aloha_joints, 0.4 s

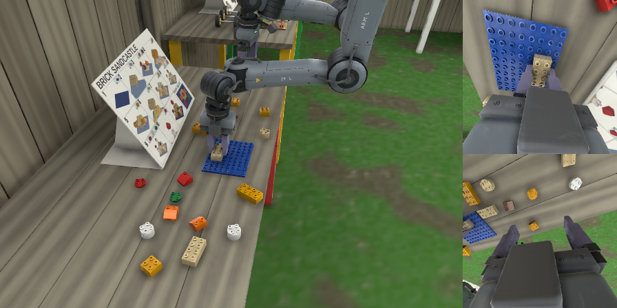R joints 9 -7 -40 97 3 -108 37, 391 39 168, 0 0 -100, 0 -100 0, 94. L joints -3 -3 12 92 56 -87 32, 363 361 27, 0 0 -100, 99 17 0, 31. Torso joints 517. Base. Camera 19 1116 660, 29 -73 -62, -93 -37 0
[-0.046, -0.060, 0.202, 1.598, 0.969, -1.512, 0.567, 0.32, 0.165, -0.115, -0.693, 1.689, 0.057, -1.890, 0.646, 1.00, 0.517, 0.000, 0.000, 0.000]

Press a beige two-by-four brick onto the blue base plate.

[-0.045, -0.057, 0.203, 1.599, 0.968, -1.515, 0.568, 0.48, 0.165, -0.115, -0.693, 1.692, 0.057, -1.893, 0.647, 1.00, 0.516, 0.000, 0.000, 0.000]
